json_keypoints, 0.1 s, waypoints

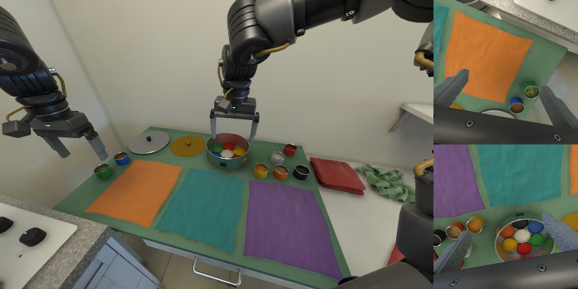R 498 -166 1072, 0 0 -100, 42 91 0, 110. L 531 271 1060, 0 0 -100, 34 94 0, 110. Base. Head -14 37. Camera 135 -21 1332, 77 -20 -61, -25 -97 0
{"right": {"points": [497.8, -166.2, 1191.8, 470.5, -225.3, 1071.8, 524.9, -107.2, 1071.7]}, "left": {"points": [531.3, 271.8, 1180.4, 552.6, 332.6, 1060.1, 509.0, 210.1, 1060.7]}, "base": [0.0, 0.0, 0.000], "head": [-0.248, 0.650]}

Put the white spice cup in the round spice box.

{"right": {"points": [497.4, -169.0, 1190.8, 469.3, -228.0, 1071.0, 525.3, -110.6, 1070.7]}, "left": {"points": [531.0, 272.4, 1180.4, 552.3, 333.3, 1060.2, 508.7, 210.8, 1060.7]}, "head": [-0.239, 0.646]}
